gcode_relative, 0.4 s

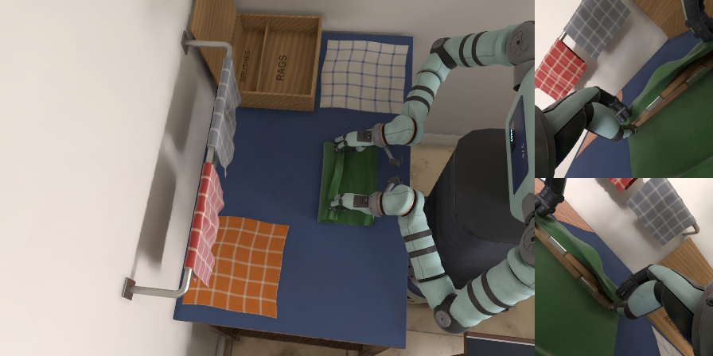R 481 -98 38, 41 0 -91, 91 0 41, 13, tips 13 27 104, 18 52 106, 3 53 105. L 480 78 40, 42 0 -91, -91 0 -42, 14, tips 13 -26 104, 18 -52 105, 4 -52 105. Base. Camera 506 538 1364, 13 -37 -92, -99 -12 -9

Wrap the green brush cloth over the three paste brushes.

T1 G91 G1 X-11.6 Y1.5 Z-1.3 A0.0 B0.0 C0.0 S13.5
T2 G91 G1 X-9.9 Y-2.0 Z-2.4 A0.0 B0.0 C0.0 S13.6
